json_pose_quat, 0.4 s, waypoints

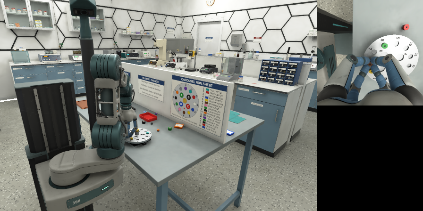R -70 342 904, 0 0 -100, 60 80 0, 10, tips 0 -15 157, 15 0 157, 0 14 158, -15 0 157. Base. Camera 762 -120 1407, -73 60 -33, 63 77 2
{"arm": {"position": [-0.070, 0.342, 0.904], "rotation": [0.001, -0.318, -0.948, -0.002], "gripper": 0.010, "thumb": [0.000, -0.015, 0.157], "index": [0.015, 0.000, 0.157], "middle": [0.000, 0.014, 0.158], "ring": [-0.015, 0.000, 0.157]}, "base": [0.000, 0.000, 0.000]}

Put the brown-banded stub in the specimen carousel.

{"arm": {"position": [-0.070, 0.342, 0.896], "rotation": [0.002, -0.317, -0.949, -0.002], "gripper": 0.000, "thumb": [0.000, -0.009, 0.155], "index": [0.008, 0.000, 0.154], "middle": [-0.001, 0.003, 0.152], "ring": [-0.006, 0.000, 0.154]}}
